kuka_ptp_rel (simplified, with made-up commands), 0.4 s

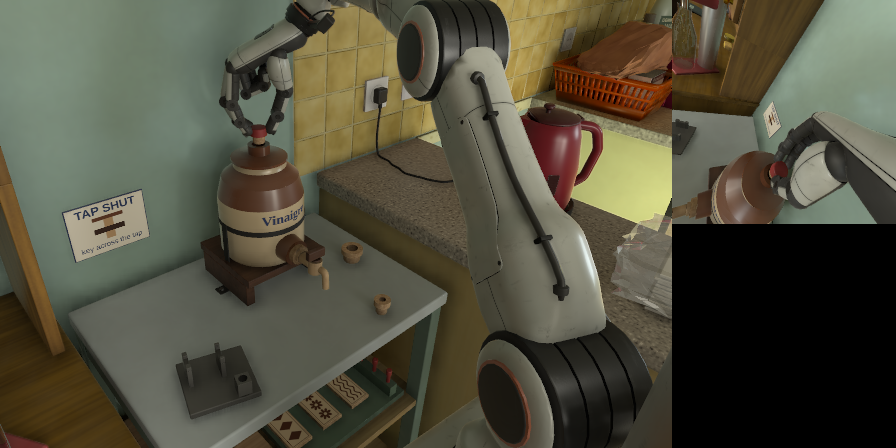R joints 18 43 49 8 95 -107, 766 -90 345, 1 0 -100, 56 83 1, 22, tips 21 45 176, 34 88 178, 8 88 177, -14 60 80, -31 59 72. Torso joints 513. Base. Camera -72 364 699, 68 -52 -52, -60 -80 4

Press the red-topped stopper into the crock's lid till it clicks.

PTP_REL {A1 0.00, A2 -0.21, A3 3.30, A4 1.73, A5 -3.23, A6 -0.56}
GRIP(6.9)
